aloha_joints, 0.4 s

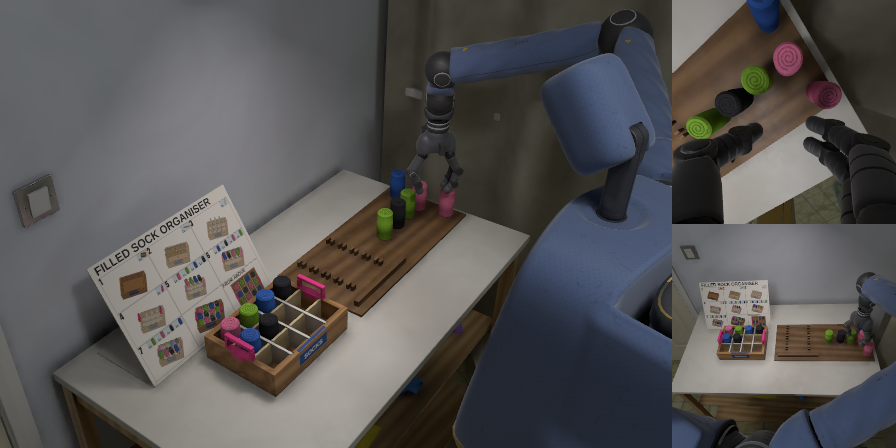R joints 119 51 -131 96 -71 16 -112, 778 -470 923, -1 0 -100, -46 -89 0, 54, tips 0 -39 176, 15 37 178, -15 38 178. Torso joints 647. Base. Camera -331 873 1960, 62 -55 -56, -66 -75 0
[2.071, 0.895, -2.282, 1.678, -1.239, 0.271, -1.949, 0.36, 0.000, -0.039, 0.176, 0.015, 0.037, 0.178, -0.015, 0.038, 0.178, 0.647, 0.000, 0.000, 0.000]

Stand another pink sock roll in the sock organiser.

[2.073, 0.931, -2.340, 1.572, -1.223, 0.282, -2.092, 0.36, 0.000, -0.039, 0.176, 0.015, 0.038, 0.178, -0.015, 0.038, 0.177, 0.646, 0.000, 0.000, 0.000]
